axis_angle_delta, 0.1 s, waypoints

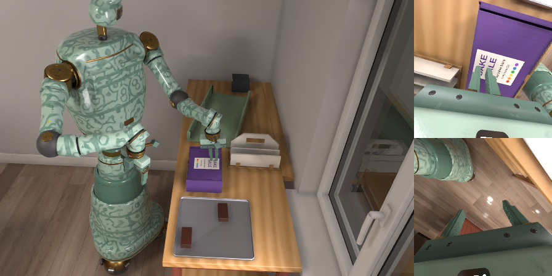R 429 -233 172, -15 0 -99, 99 1 -15, 85. L 560 120 106, 6 7 -100, -80 -59 -9, 12. Base. Camera 1253 -915 1129, -47 66 -59, 80 60 4

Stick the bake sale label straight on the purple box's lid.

right position: -0.1 -0.1 0.0; rotation: 0.55 -0.83 -0.03 0.5
left position: 1.0 1.1 -3.1; rotation: -0.75 0.65 -0.09 5.0
base: 0.0 0.0 0.0
